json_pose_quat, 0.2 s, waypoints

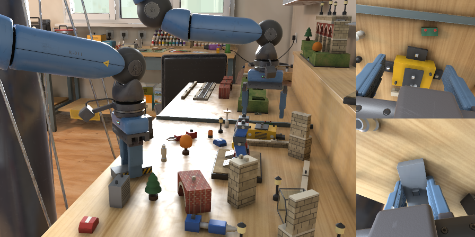R 219 -82 816, 0 -1 -100, 64 -77 0, 35. L 505 263 865, 0 0 -100, 100 -9 0, 93. Base. Camera 461 -747 1138, -19 94 -29, 98 20 0
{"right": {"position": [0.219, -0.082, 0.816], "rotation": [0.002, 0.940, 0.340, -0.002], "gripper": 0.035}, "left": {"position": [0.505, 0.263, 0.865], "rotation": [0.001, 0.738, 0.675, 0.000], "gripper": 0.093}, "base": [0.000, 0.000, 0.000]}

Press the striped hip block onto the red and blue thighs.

{"right": {"position": [0.219, -0.082, 0.824], "gripper": 0.000}}
